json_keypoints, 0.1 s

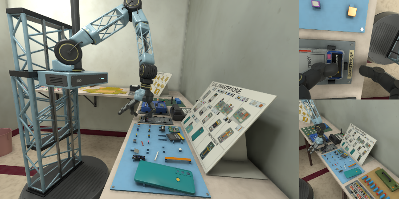R 487 89 17, -10 -3 -99, -96 -25 11, 41, tips 0 -34 160, 30 124 157, 0 30 160, -30 124 157. Camera 740 -684 314, -25 94 -22, 96 27 6
{"arm": {"points": [499.8, 92.5, 136.0, 516.8, 96.8, 13.4, 457.9, 81.5, 20.0], "thumb": [0.0, -34.3, 160.2], "index": [30.3, 124.5, 157.2], "middle": [0.0, 30.1, 160.3], "ring": [-30.3, 124.3, 157.3]}}

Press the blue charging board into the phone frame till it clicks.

{"arm": {"points": [525.6, 80.7, 157.3, 546.9, 86.1, 34.2, 479.5, 68.6, 41.7], "thumb": [0.0, -40.7, 161.6], "index": [30.3, 124.9, 157.4], "middle": [0.0, 30.9, 160.2], "ring": [-30.3, 124.2, 157.4]}}
